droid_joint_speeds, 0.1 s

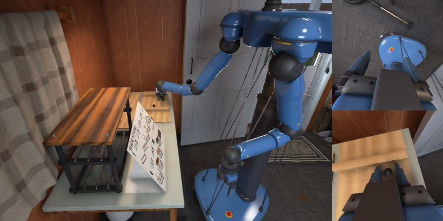R joints 46 24 64 -38 -65 63, 397 -721 811, -12 -67 -73, -98 18 0, 40. L joints 6 -32 115 0 -83 0, 232 231 713, 0 0 -100, 10 -100 0, 94. Torso joints 675. Base. Camera 651 804 1549, -17 -85 -50, -98 19 -1

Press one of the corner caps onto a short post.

[0.00, 0.00, 0.01, 0.00, 0.00, 0.00, 0.57, 0.00, 0.00, 0.00, 0.00, 0.00, 0.00, 0.00, 0.000, 0.000, 0.000, 0.00]
